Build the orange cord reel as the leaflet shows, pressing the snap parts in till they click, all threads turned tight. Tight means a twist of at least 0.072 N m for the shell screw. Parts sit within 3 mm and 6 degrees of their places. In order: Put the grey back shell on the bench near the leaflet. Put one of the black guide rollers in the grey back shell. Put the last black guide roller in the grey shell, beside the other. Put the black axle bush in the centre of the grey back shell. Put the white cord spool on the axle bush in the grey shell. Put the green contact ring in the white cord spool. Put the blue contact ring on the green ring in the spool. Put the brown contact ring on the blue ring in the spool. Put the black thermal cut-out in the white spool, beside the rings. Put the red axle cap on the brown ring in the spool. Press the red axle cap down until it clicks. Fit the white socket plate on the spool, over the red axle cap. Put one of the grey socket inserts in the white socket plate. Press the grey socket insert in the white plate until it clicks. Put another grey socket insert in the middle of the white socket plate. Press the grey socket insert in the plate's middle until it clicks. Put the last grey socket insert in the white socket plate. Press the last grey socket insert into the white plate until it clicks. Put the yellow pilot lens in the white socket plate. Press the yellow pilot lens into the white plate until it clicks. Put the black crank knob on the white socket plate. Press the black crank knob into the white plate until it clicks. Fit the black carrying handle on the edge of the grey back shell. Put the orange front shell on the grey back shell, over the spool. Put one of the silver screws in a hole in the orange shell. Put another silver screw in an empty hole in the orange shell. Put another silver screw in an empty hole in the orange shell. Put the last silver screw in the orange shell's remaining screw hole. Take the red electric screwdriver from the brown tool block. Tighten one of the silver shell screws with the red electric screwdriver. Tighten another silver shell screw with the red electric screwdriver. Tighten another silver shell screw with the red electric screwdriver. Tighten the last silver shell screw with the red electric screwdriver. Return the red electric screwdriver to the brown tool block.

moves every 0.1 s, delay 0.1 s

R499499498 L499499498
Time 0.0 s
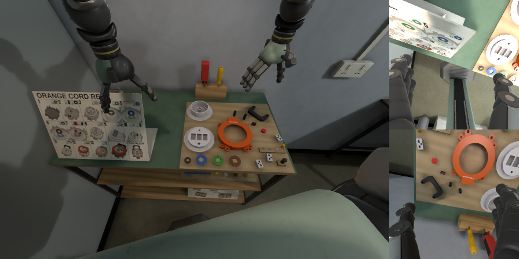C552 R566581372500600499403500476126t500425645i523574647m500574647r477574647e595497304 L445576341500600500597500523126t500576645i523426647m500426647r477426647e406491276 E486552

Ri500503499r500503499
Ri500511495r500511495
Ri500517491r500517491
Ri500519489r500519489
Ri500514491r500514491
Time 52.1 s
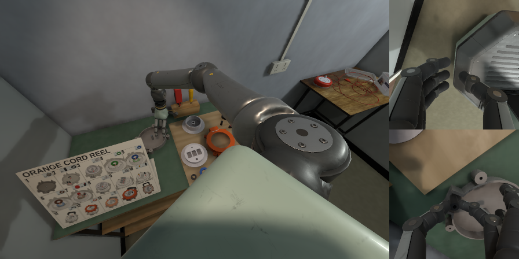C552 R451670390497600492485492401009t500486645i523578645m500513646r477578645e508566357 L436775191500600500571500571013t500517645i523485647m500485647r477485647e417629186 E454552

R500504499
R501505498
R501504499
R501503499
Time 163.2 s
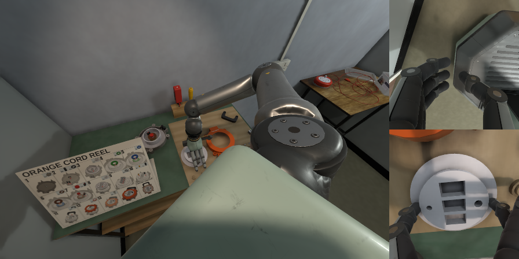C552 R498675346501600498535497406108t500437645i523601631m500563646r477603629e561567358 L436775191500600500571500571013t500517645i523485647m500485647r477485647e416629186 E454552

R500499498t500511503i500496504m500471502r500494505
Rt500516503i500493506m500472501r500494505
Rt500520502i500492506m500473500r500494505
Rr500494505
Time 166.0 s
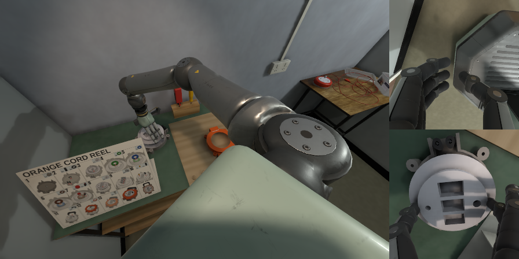C552 R434663374503600498573497432106t500435646i523586642m500559647r477588641e496560352 L436775191500600500571500571013t500517645i523485647m500485647r477485647e417629186 E454552

hold
R501499499
R502501499
R502503500
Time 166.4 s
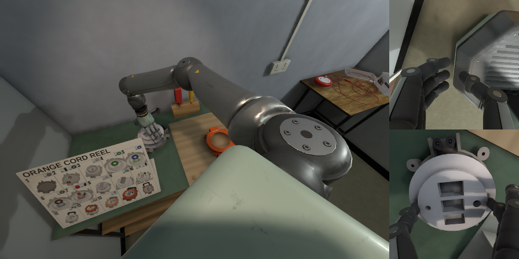C552 R434663374503600498573497432106t500435646i523586642m500559647r477588641e496560352 L436775191500600500571500571013t500517645i523485647m500485647r477485647e417629186 E454552

R502504500501499500500
R502503499
R502502498
R501502499
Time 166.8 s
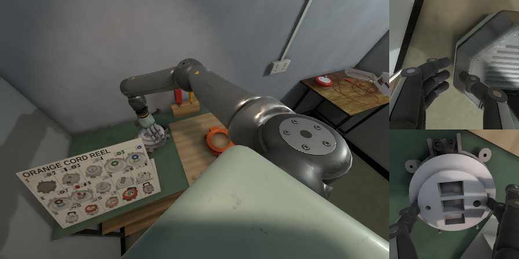C552 R435665374503600499574497433106t500435646i523586642m500559647r477588641e496561352 L436775191500600500571500571013t500517645i523485647m500485647r477485647e417629186 E454552

R501502500
hold
hold
R501500499
R501502499
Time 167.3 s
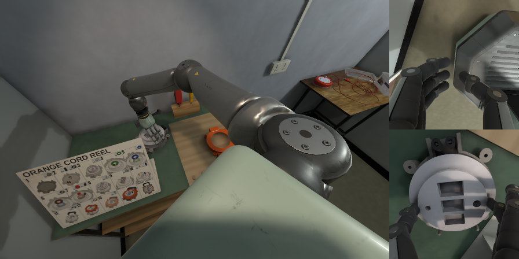C552 R435666374503600499574497433106t500435645i523586642m500559647r477588641e496562352 L436775191500600500571500571013t500517645i523485647m500485647r477485647e417629186 E454552

R501503499500497501500
R501504499500494500500
R501506499
R501508499
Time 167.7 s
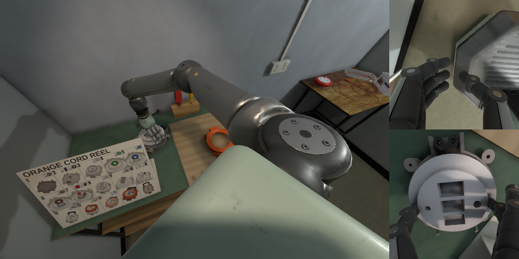C552 R434667374502600499577498436106t500436645i523586642m500559647r477588641e495562352 L436775191500600500571500571013t500517645i523485647m500485647r477485647e417629186 E454552

R502510499
R502511499
R503511499499499500500
R503510499
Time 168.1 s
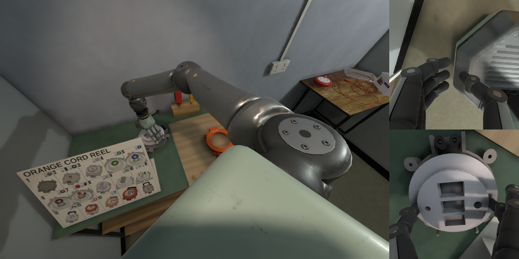C552 R434668375502600499577498437106t500436645i523586642m500560646r477588641e494563352 L436775192500600501571500571013t500517645i523485647m500485647r477485647e417629187 E454552

R503505499
R503500499
R502498499
R502497499
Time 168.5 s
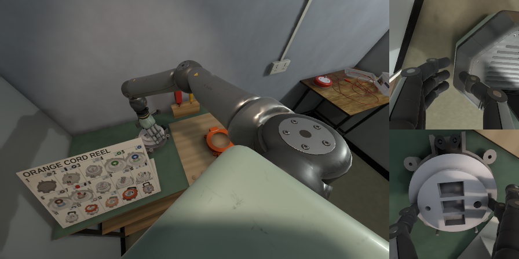C552 R434667374502600499578498437106t500436645i523586642m500559646r477588641e496562352 L436775191500600500571500571013t500517645i523485647m500485647r477485647e417629186 E454552

hold
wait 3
Rt500509502m500486502r500501500
Rt500501500m500500501
Rt500499500m500501500
